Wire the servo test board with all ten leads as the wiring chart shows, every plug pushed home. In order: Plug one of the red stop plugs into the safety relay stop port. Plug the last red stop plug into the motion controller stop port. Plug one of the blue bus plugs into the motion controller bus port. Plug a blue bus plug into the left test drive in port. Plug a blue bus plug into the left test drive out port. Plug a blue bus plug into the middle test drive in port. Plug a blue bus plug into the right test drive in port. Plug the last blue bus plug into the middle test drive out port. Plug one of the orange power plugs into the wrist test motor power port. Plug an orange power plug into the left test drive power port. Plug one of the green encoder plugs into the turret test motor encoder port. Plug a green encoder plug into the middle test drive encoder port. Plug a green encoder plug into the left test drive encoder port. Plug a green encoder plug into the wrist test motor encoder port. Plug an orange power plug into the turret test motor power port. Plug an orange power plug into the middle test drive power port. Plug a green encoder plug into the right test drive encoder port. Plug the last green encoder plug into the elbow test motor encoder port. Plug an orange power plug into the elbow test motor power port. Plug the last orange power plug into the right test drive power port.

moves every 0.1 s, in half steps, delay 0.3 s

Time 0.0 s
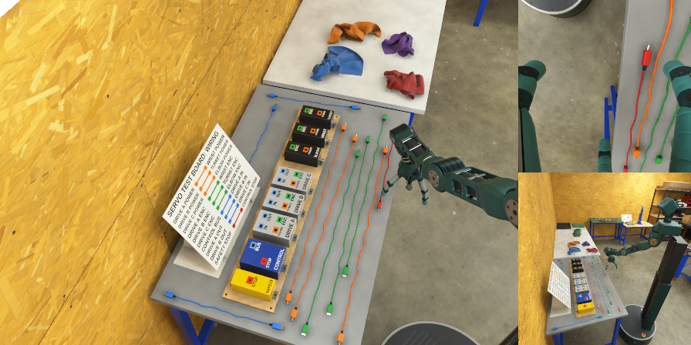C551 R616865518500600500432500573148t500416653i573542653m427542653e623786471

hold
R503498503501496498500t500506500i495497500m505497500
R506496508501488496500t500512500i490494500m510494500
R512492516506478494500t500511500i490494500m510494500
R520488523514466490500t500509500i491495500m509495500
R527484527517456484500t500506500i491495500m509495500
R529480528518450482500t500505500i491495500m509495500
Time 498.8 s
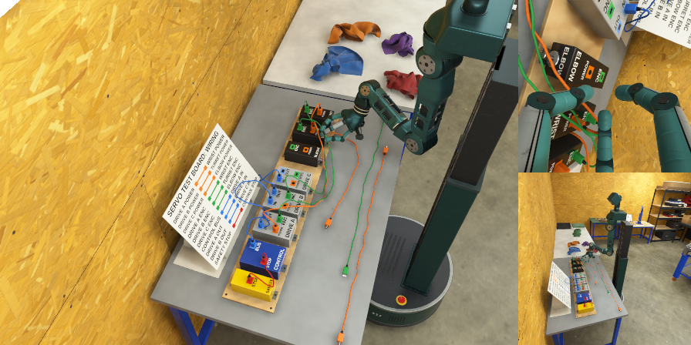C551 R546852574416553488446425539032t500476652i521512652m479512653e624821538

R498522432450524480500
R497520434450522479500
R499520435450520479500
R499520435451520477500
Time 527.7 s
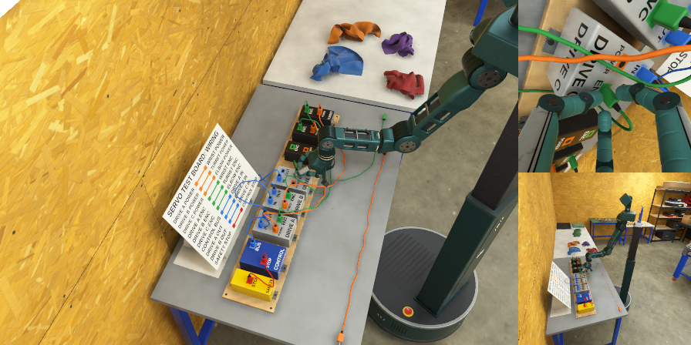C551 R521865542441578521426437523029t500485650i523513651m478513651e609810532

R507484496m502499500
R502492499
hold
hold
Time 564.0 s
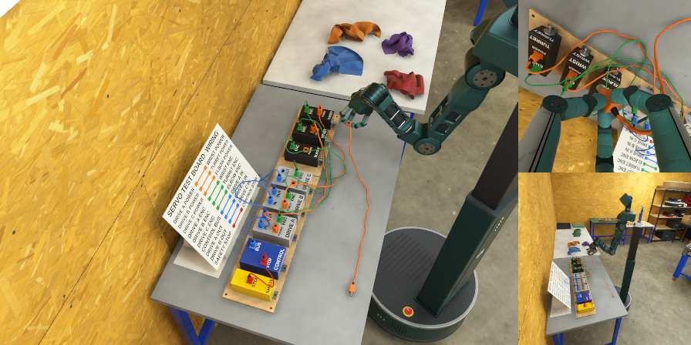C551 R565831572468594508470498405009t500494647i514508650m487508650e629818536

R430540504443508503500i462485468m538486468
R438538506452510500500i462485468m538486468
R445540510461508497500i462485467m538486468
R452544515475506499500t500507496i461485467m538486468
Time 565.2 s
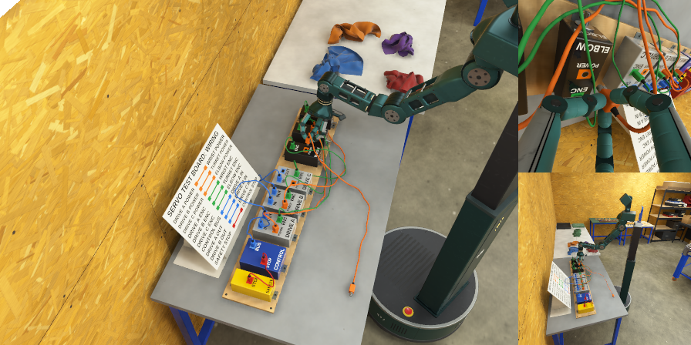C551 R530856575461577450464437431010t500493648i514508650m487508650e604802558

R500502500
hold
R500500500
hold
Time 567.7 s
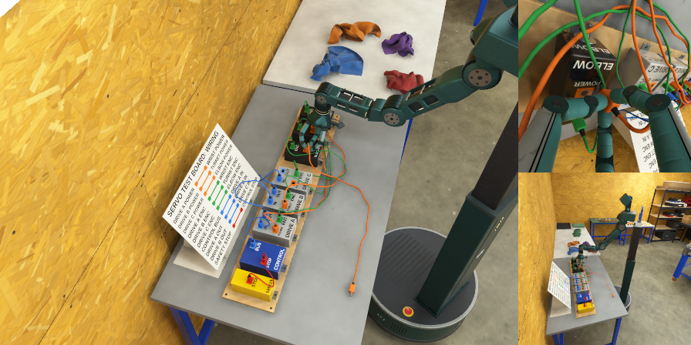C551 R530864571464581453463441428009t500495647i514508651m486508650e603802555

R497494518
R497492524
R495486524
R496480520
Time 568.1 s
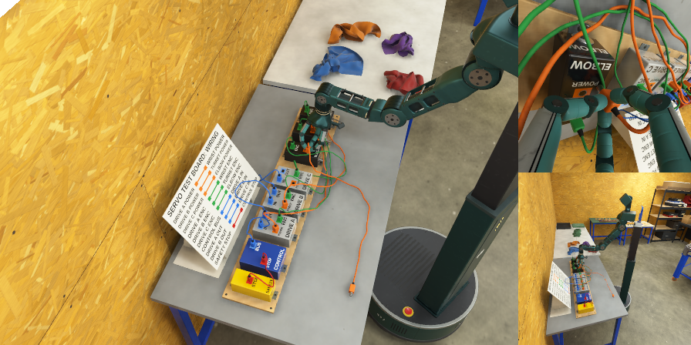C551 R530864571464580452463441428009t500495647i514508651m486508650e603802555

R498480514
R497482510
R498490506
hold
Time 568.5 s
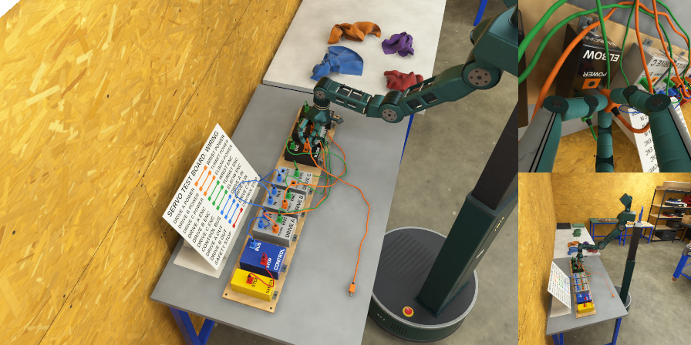C551 R529861575465580452463441428009t500495647i514508651m486508650e601800558

hold
hold
R500502500
R500506500501500498500
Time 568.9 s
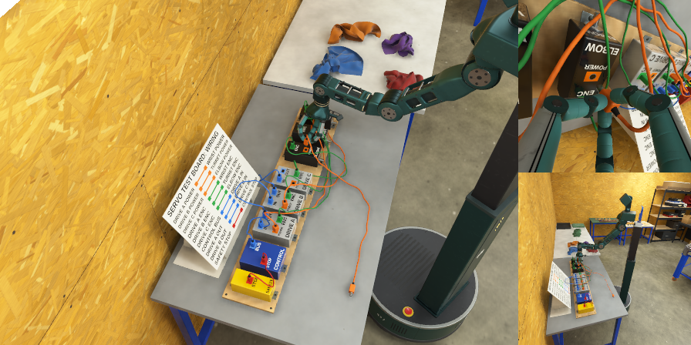C551 R529859576464580452463441428009t500495647i514508651m486508650e600799559

R502512501501502498500
R502518501
R501520502
R499518502
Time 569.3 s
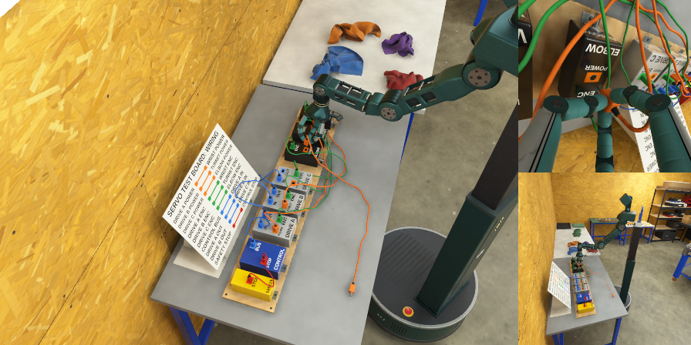C551 R529859576465581452462441428009t500495647i514508651m486508650e600799559

R499514502
R500512500
R500508500
R500506500
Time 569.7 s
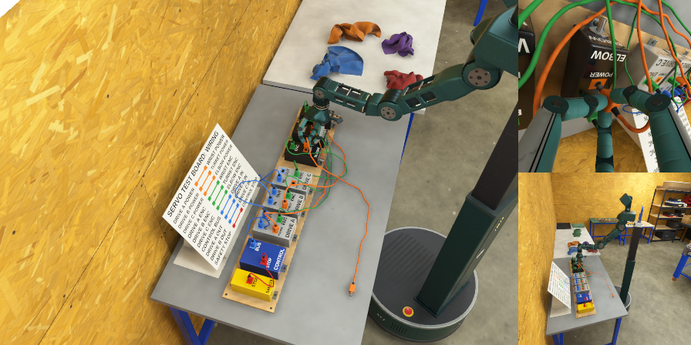C551 R529863577465581453461441429009t500495647i514508651m486508650e600799559

R500504500501502498500
hold
hold
R502506501500500500500t500520485i463478467m537479467
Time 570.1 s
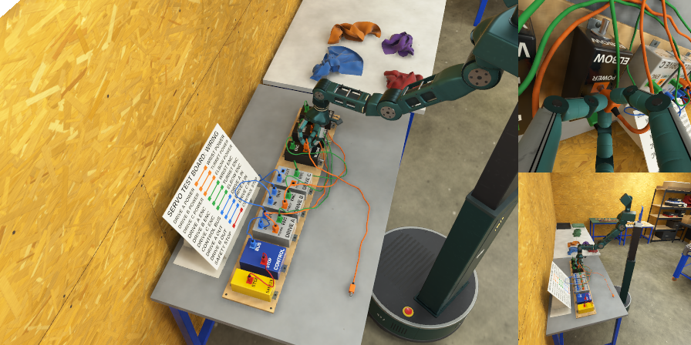C551 R529865577464581453462441429009t500495647i514508651m486508650e599798559

R500510500t500521484i460477463m539477463
R500514500t500521483i460477462m540477462
R499518498
R499522498t500521483
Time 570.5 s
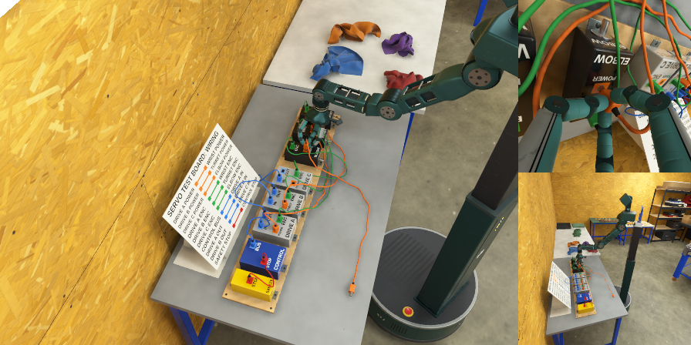C551 R529865577465581453461442429008t500496646i514508651m487508650e599798559

R499524498
R497526497
R497526495
R497526495501502498500
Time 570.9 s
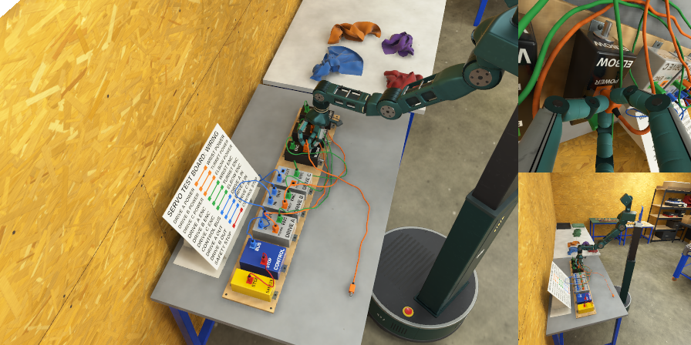C551 R529867577464581453461442429007t500497645i514508651m487508650e599797559

hold
hold
R499508498t500518487m539477463
R500502500t500510493i468482475m531482475
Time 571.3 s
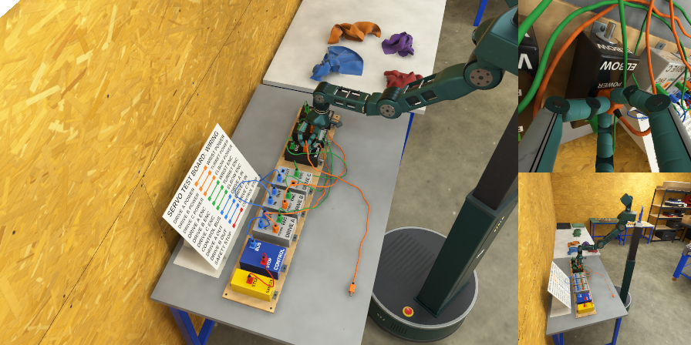C551 R529868577464581453461441429006t500498644i514508651m487508650e598797560

R500500500t500492503i488493493m511494493
Rt500479508i505503501m494503502
R502502501t500477508i507504501m492505502
R502500501t500480506i507504502m492505502
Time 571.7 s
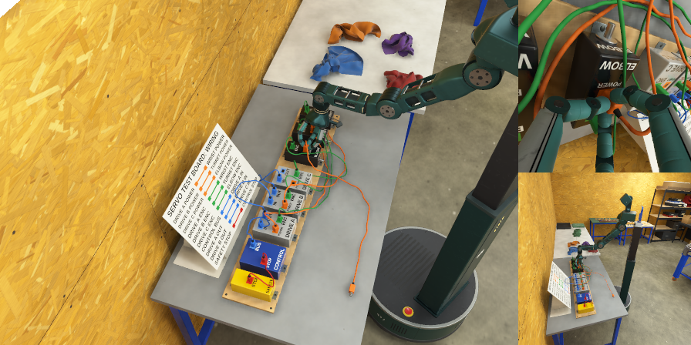C551 R529868577464581453460442429006t500498644i514508651m487508650e599797559

R503498503t500482505
R505494506t500483505i501501501m499501501
R509484511t500484505
R512474516t500485505m501499500
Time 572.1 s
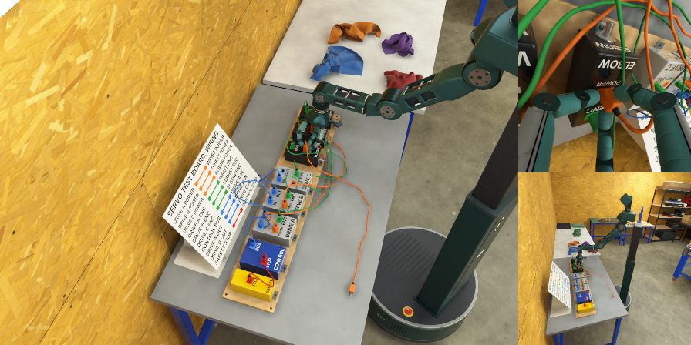C551 R529867577464581454461442429026t500483649i520512652m480512652e599798559

R512466516t500490503
R510464514t500497500
R509472511t500502499
R506480508t500505499
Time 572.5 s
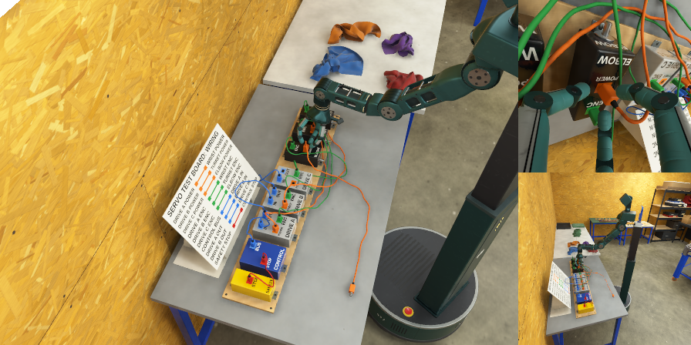C551 R530864579464581454460442429039t500467655i522513653m478512653e601799560

Rt500506499
Rt500506499
Rt500506499
Rt500505499
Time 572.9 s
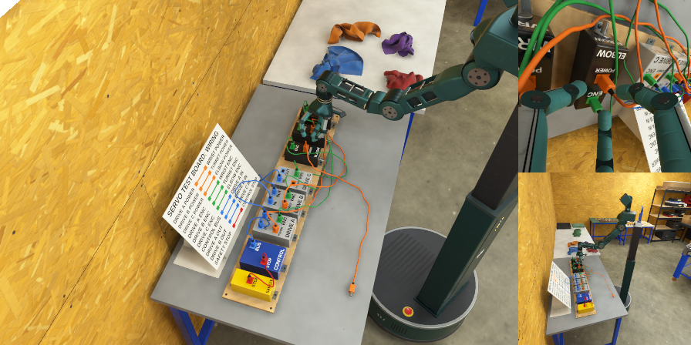C551 R532858581464581454460442429039t500467654i522512653m479512653e602800560

R501496498t500504499
R500486492498504501500t500503499
R501474482493510504500
R503458461486518506500t500501499
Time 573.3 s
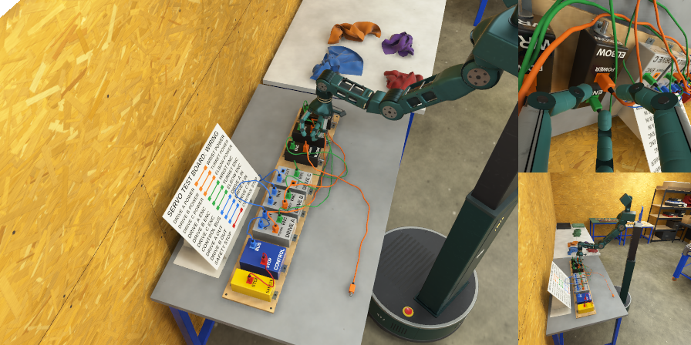C551 R532858581464581454460442429034t500474653i522512653m479512653e602800560

R504448440479526508500t500499500
R506452418470534508500
R507466402464540508500
R508486392460542502500
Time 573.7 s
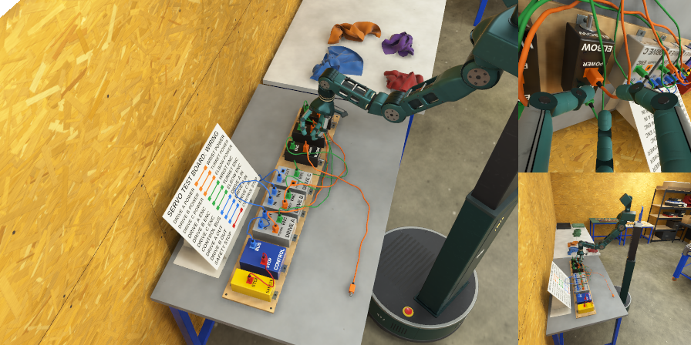C551 R532852577458578452457437435032t500477652i522512653m479512653e605802558

R511504388457542497500
R513516389455540490500
R514522393455536484500
R514524398454534480500
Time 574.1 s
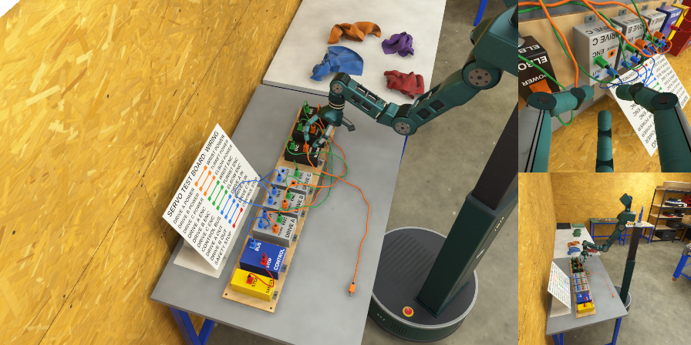C551 R533844557441564450446423466033t500476652i522512653m479512653e614810550

R516526398455532476500
R518526401457532470500
R518526405458530466500
R518526407458528466500
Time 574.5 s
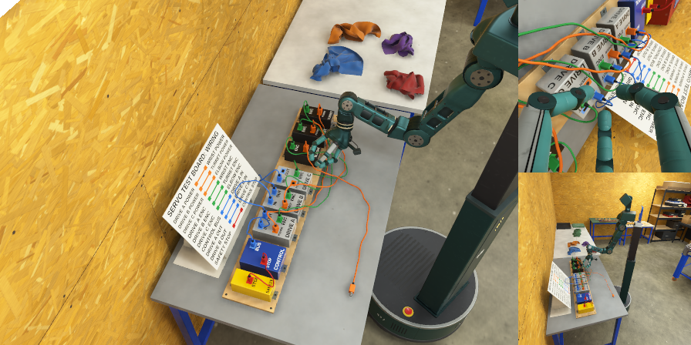C551 R536848535434555449433426507033t500476652i522512653m479512653e623816541

R520526408461528465500
R519524410461528463500
R521524410462528459500
R521524410462528459500
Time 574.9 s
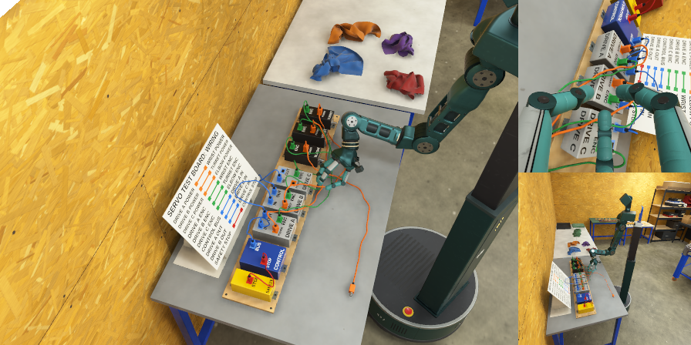C551 R540853514435555448424450543033t500476652i522512653m479512653e628818536

R521524410465528458500
R520524414467526457500
R521524417469526457500
R521524417470528455500
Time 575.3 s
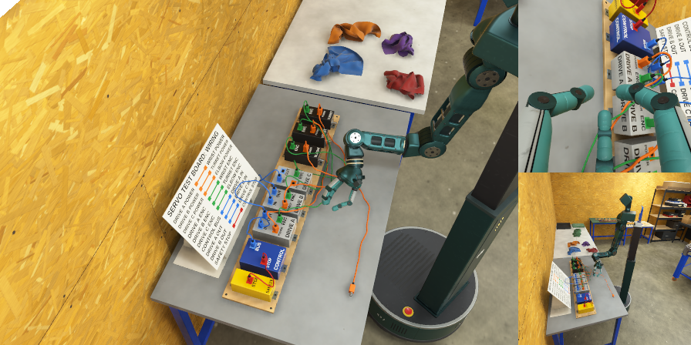C551 R546859493441560446428492569033t500476652i522512653m479512653e633819531

R524524415470528453500
R523526417472528454500
R523528419475528453500
R523528419477528451500
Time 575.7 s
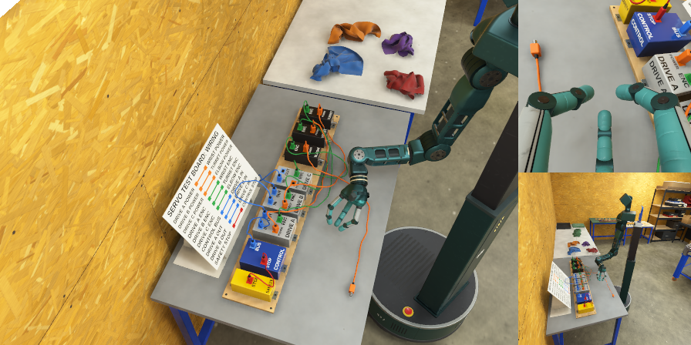C551 R550863477449565444444525579033t500476652i522512653m479512653e634820529

R522528421479528452500
R521530423481528452500
R520530429482526455500
R519528439487524460500
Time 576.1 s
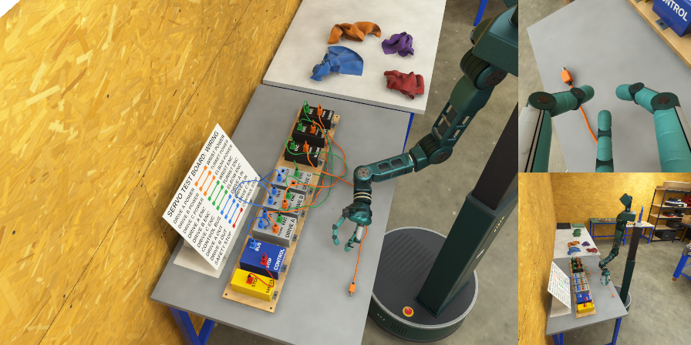C551 R555869459462571441474554580033t500476652i522512653m479512653e634819526

R518526449492520466500
R511518464493514475500
R507512477496510484500
R504506489498506493500
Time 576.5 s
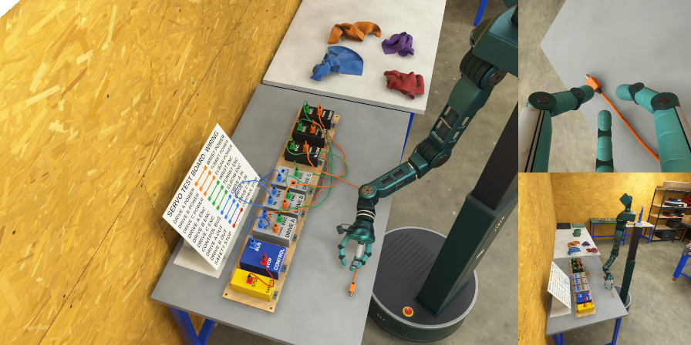C551 R560875444474574438509566575033t500476652i522512653m479512653e631818521

hold
hold
hold
R497504495499500502500
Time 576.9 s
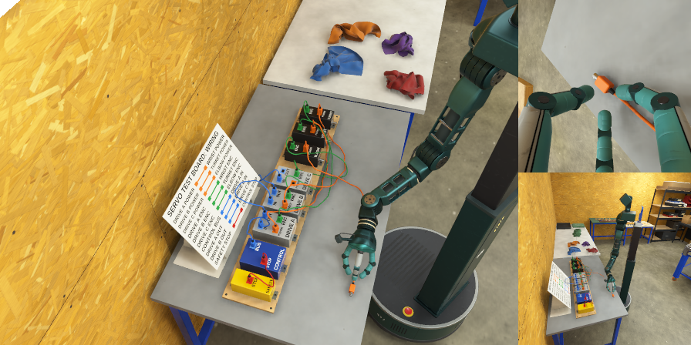C551 R562878438479575438524566572033t500476652i522512653m479512653e630818518

R495510488498500501500
R494516479495498503500
R491522474493498502500
R491524476495500503500
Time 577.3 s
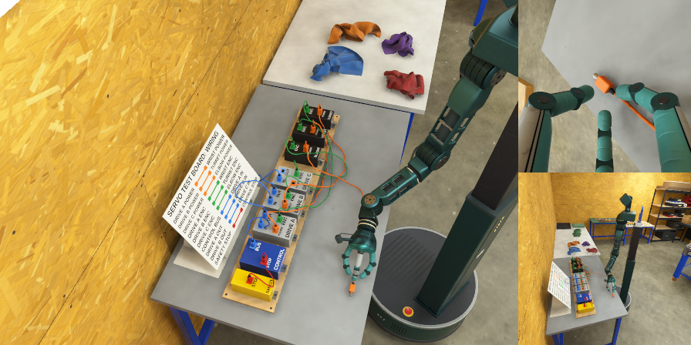C551 R562878438479575437524566571033t500476652i522512653m479512653e629818518

R491522481
R495516488
R498510493t500503500i497498500m503498500
R501506498t500505500i495497500m505497500
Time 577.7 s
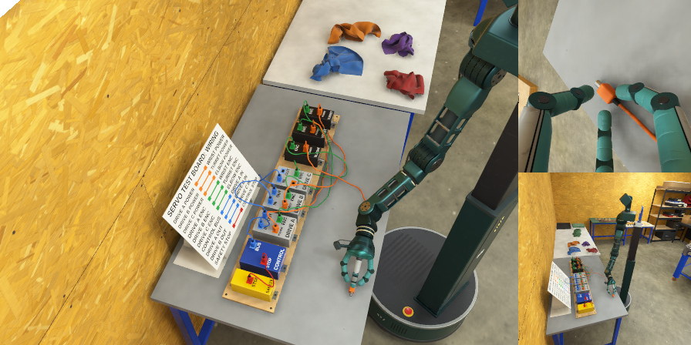C551 R560882433478572434522569569033t500476652i522512653m479512653e622814512

R500504500t500505500i495497500
R500506500t500507497i490494495m510494495
R500506500t500516493i479488488m521488488
R500504500t500499501i500500501m500500501
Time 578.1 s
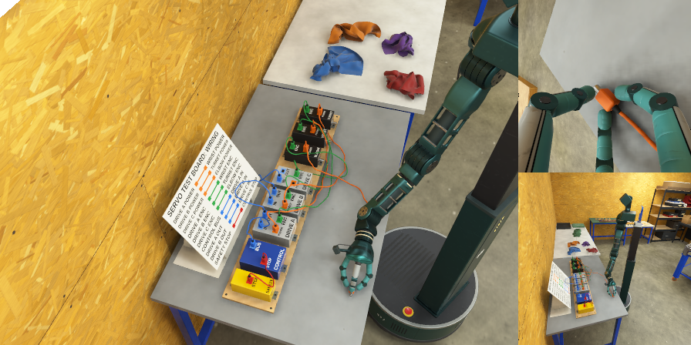C551 R560885431478572434522569569027t500479652i519511653m481511653e618812509

Ri500500501m500500501
R500502500500500500500t500497501i494497497m506497497
Rt500498501i501500500m499500500
Rt500504500i500500501
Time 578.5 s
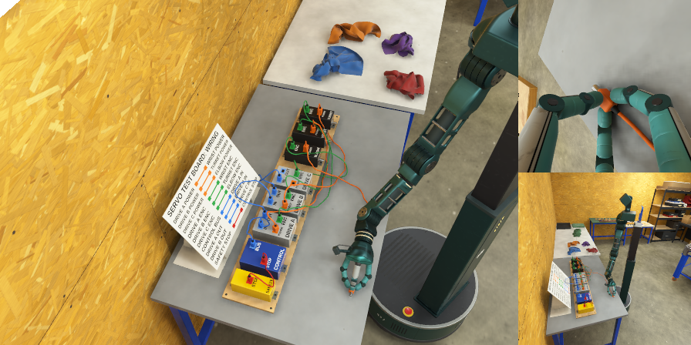C551 R560886431478572434522569568014t500488649i515509652m485509652e616811508

Rt500503501i501500501
R501502502t500504500
Rt500501500i499500500
Rt500510494i485491491m514492492
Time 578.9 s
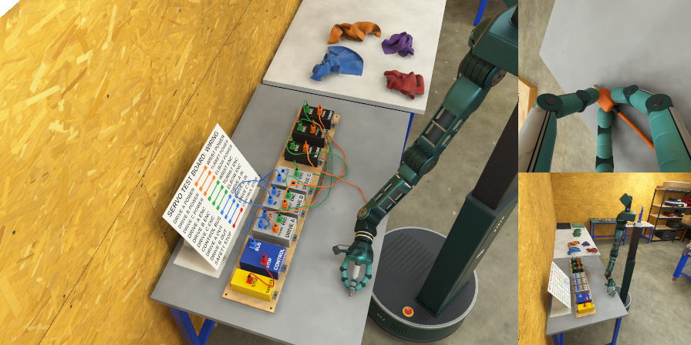C551 R560886431478572434522570568019t500484652i516509652m484509652e616811507

Rt500521487i471484480m528484481
Rt500528481i464479469m536479470
Rt500524484
R503502503t500521486
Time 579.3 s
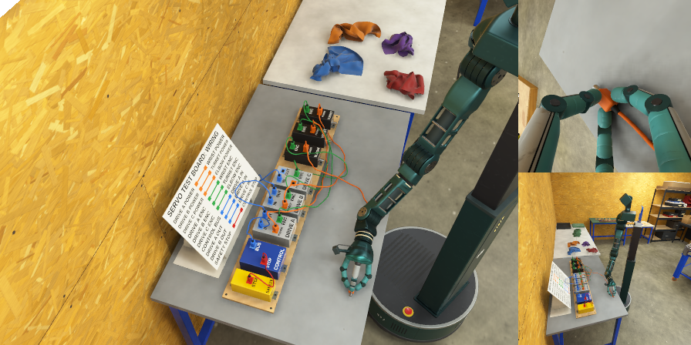C551 R560886431478572434522570568015t500488652i515509652m485509652e616811508

R503496505t500519487i464480469m535480470
R504486507t500518488i464480469m536480470
R503470511t500517489i464480469m536481470
R505458512i463481468m536481469
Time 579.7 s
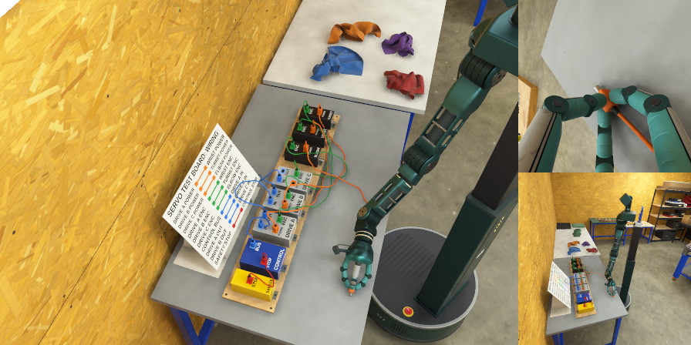C551 R560885431478571434522570568009t500494648i514508651m486508651e617811508

R505456512i463481468m536481469
R505462512i463481468m536481469
R502474507t500516489i463481468m537482469
R501486504t500516490i463482468m537482469
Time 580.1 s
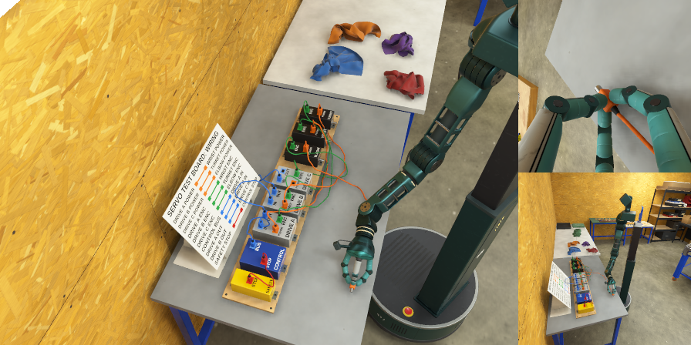C551 R560880433478572434522569569009t500495648i514508651m486508651e624815514

Ri463482468m537482469
Ri462482468m537482469
Ri462482468m537482468
Rt500515490i462482467m538483468
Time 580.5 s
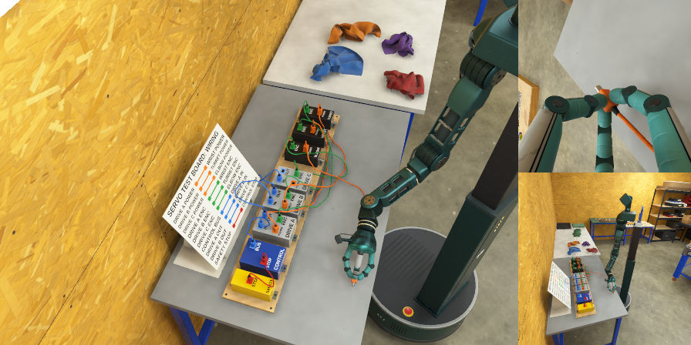C551 R561874435478572434522569569009t500495648i514508651m486508651e629817517

R499492502499498502500i462483467m538483468
R501480504496494507500t500515491i462483467m538483468
R500458513494486513500i461483467m538483468
R499434518494476521500t500514491i461483467m538483467
R497414524494468527500i461483466m539483467
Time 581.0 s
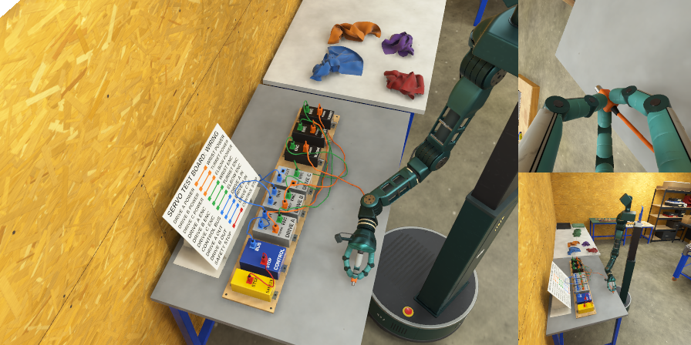C551 R561872435478571434521570568009t500495648i514508651m486508651e629817517

R496402528498464533500i461483466m539483466
R497402530505462537500t500513492i461483466m539483466
R496408532514460538500i461483466m539483466
R496420534519462539500i460483466m539483466
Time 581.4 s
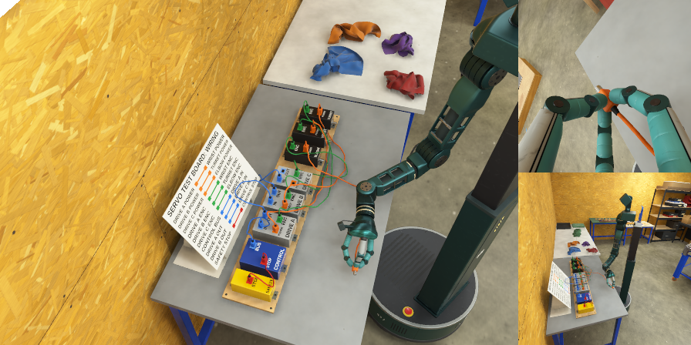C551 R561857439479565426496575567009t500495648i514508651m486508651e630818520

R496436534526466539500i460483465m539483465
R498452535529470542500t500512493i460483465m540483465
R497464537530472545500i460483465m540483465
R499474537530474545500i460483464m540483465
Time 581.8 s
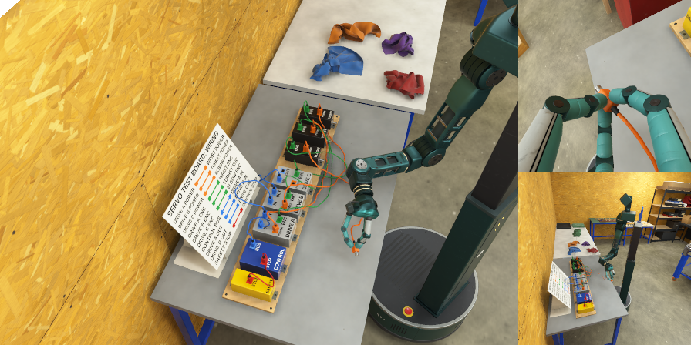C551 R560839447480567428458560567009t500495648i513508651m486508651e626817522

R499480537528476544500t500511493i460483464m540484465
R497486539528476546500t500511494i460484465m540484466
R498492541528476546500i460484465m540484465
R498496541528478546500i459484464m540484465
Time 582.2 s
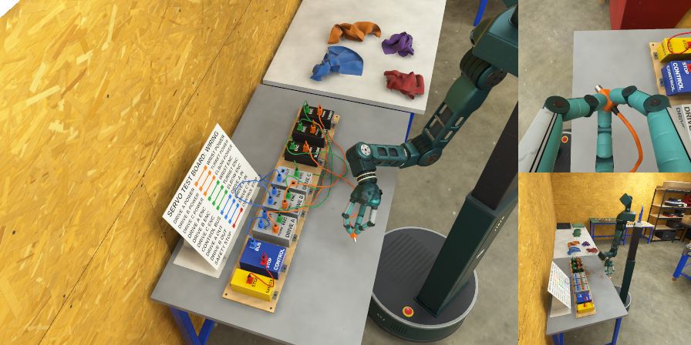C551 R559832455470573439430527566009t500495648i513508651m486508651e623816521

R497498543527478548500t500510494i459484464m540484465
R497500545527478548500i459484465m540484465
R496502549527480548500t500510495i460484465m540484465
R494504553525478547500i460484465m540484465
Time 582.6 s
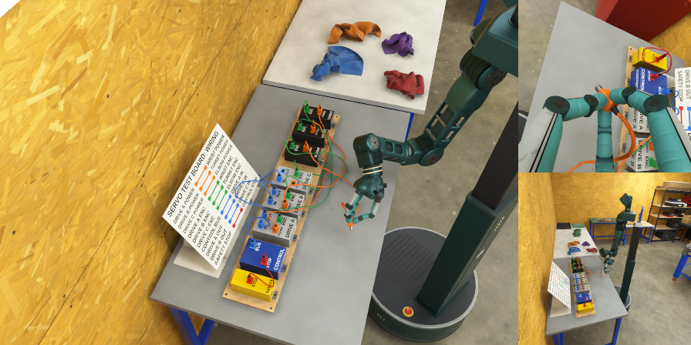C551 R558831464454571446417487554009t500494648i513508651m486508651e625817522

R491506558525478547500t500509495i459484464m540484465
R485508562526476546500i459484464m540484465
R481508568527476542500t500509495i459485464m540485464
R473512573527478535500i459485465m540485465
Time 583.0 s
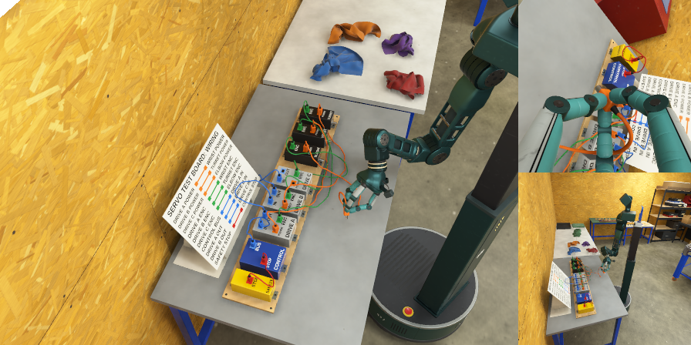C551 R556831475439561450421450535009t500494649i513508651m486508651e632819525

R465520579527478529500t500508496i459485465m540485465
R455524585527480521500i459485465m540485466
R448528589526484512500i459485464m540485465
R443532589525488506500i459485464m540485465
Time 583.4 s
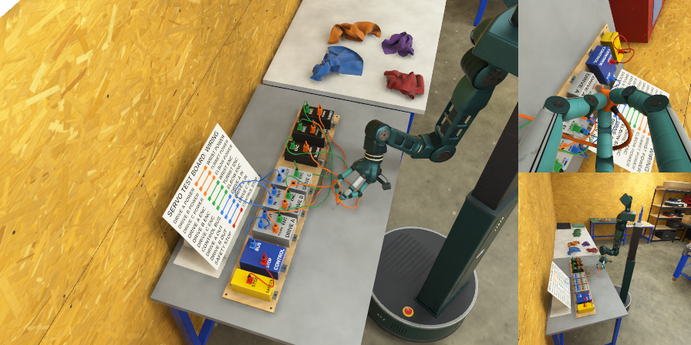C551 R550834492431551449437422507009t500494649i513508651m486508651e637820529

R442534589525492499500t500507497i459486465m540486466
R442534589527496494500t500521485i465480471m534480472
R442534589529500488500
R443534585530500484500
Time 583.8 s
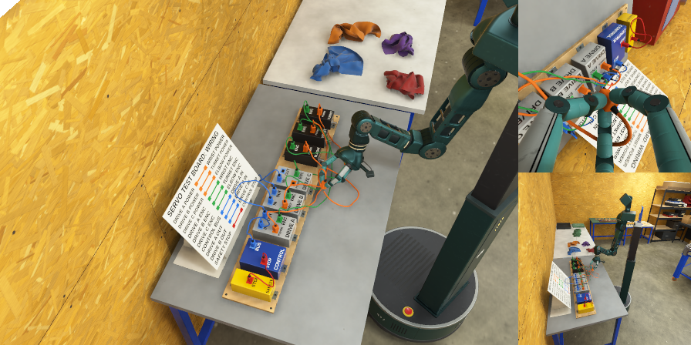C551 R540840508433555450442419488009t500494649i513508651m486508651e631819531

R443534579531500482500
R447534565527502485500
R454534549522502488500
R464534529515502492500
